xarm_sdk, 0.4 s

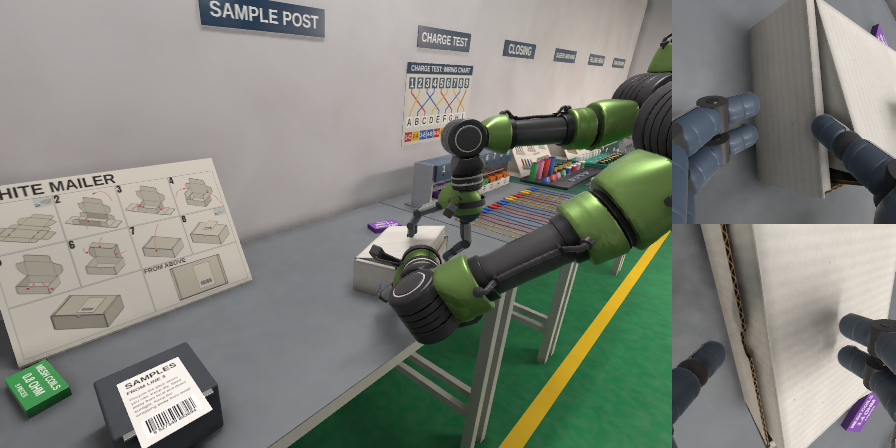R 527 25 101, 46 4 -89, 88 9 46, 74, tips 0 -47 145, 12 43 147, -12 43 147. L 544 170 70, 57 -57 -59, -8 -75 65, 34, tips 0 27 145, 12 -24 146, -12 -25 147. Base. Camera 297 755 432, 51 -78 -37, -83 -55 0
right.set_servo_cartesian([526.8, 24.8, 101.2, 152.4, 0.1, 95.5])
right.set_gripper_position(497)
right.move_thumb(0.0, -47.4, 145.5)
right.move_index(11.5, 43.5, 146.6)
right.move_middle(-11.5, 43.3, 146.8)
left.set_servo_cartesian([544.4, 169.9, 69.9, 132.2, -28.5, 21.5])
left.set_gripper_position(229)
left.move_thumb(0.0, 26.8, 145.3)
left.move_index(11.5, -24.0, 146.4)
left.move_middle(-11.5, -24.5, 146.7)
base.move(0.0, 0.0, 0.0)

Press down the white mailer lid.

right.set_servo_cartesian([516.0, 24.0, 89.5, 157.8, 0.1, 95.5])
right.set_gripper_position(487)
right.move_thumb(0.0, -45.9, 145.5)
right.move_index(11.5, 44.1, 146.6)
right.move_middle(-11.5, 43.9, 146.8)
left.set_servo_cartesian([544.4, 167.8, 61.6, 134.0, -28.4, 20.8])
left.set_gripper_position(126)
left.move_thumb(0.0, 13.2, 142.8)
left.move_index(11.5, -24.6, 146.2)
left.move_middle(-11.5, -25.1, 146.5)
base.move(0.0, 0.1, 0.0)
